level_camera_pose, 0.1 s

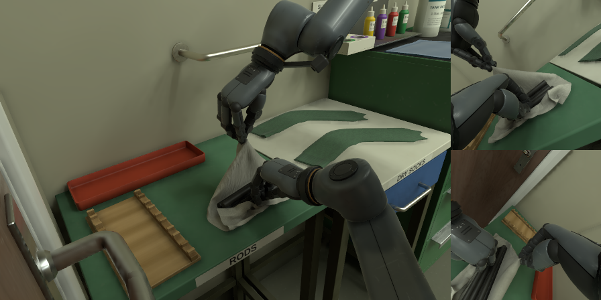R 15 272 558, -10 99 14, -83 -1 -56, 0, tips 15 43 123, 24 50 125, 6 48 125, -13 48 121. L 65 402 529, -31 88 36, 57 48 -67, 0, tips 15 -48 122, 24 -53 125, 6 -51 125, -13 -47 121. Camera 425, -3 48 88, 100 7 0
R504568389490599514417499444000t500500500i500500500m500500500r500500500 L516601382469588536557548433000t500500500i500500500m500500500r500500500

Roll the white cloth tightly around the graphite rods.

R506568388490599514417499444000t508535481i498477488m500489494r499500500 Lt507471483i498521490m500511494
